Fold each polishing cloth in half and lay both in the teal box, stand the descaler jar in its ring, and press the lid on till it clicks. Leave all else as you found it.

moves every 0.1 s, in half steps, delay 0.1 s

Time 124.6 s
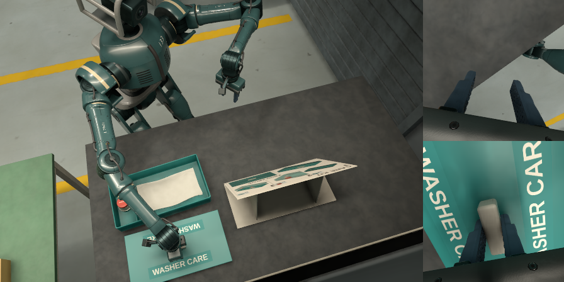C562 R456799290500600500473500596021e409726345 L510759436500600500419500559050e533707507

R502458501
R501426498
R499410502
R498402506
R492404514500498500500
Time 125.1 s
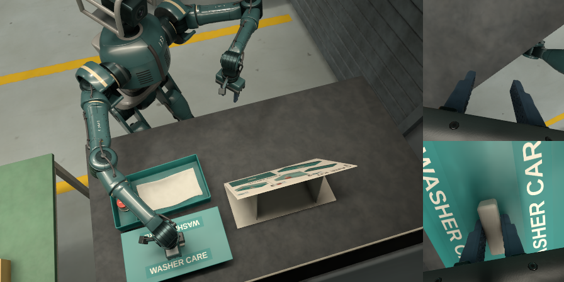C562 R457784291500600500473500596021e405719344 L510759436500600500419500559050e533707507

R485408531
R477418552500498500500e429444496
R469444577501498498500
R465474596503496500500
R464498602
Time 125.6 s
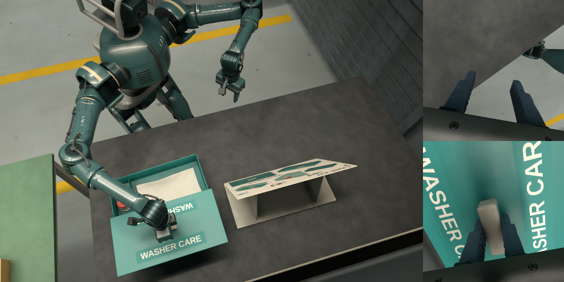C562 R451765304500600499471501596021e390706343 L510759436500600500419500559050e533707507

R465508603
R466516606503498500500
R467520607
R467524604
R469524598502498501500
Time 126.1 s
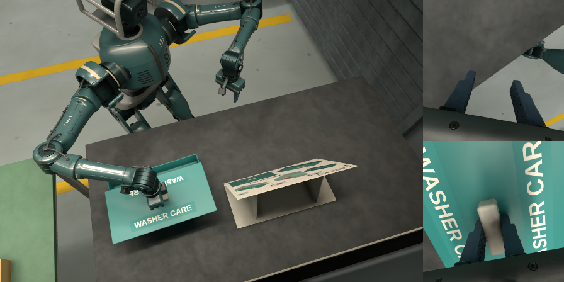C562 R442767327500600500469500595021e370707344 L510759436500600500419500559050e533707507

R474520580
R483514554e481500506
R492508529
hold
hold
